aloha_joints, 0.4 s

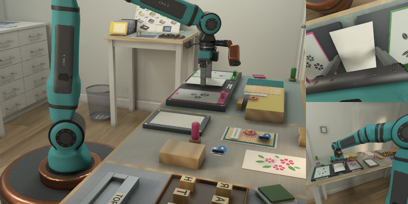R joints -78 -1 113 0 67 26, 179 557 43, 1 1 -100, -79 62 0, 105. Base. Camera 1437 -98 422, -90 30 -32, 32 95 0
[-1.363, -0.009, 1.970, -0.006, 1.168, 0.461, 0.95, 0.000, 0.000, 0.000]

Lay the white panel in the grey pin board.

[-1.363, -0.016, 1.993, -0.014, 1.105, 0.462, 0.94, 0.000, 0.000, 0.000]
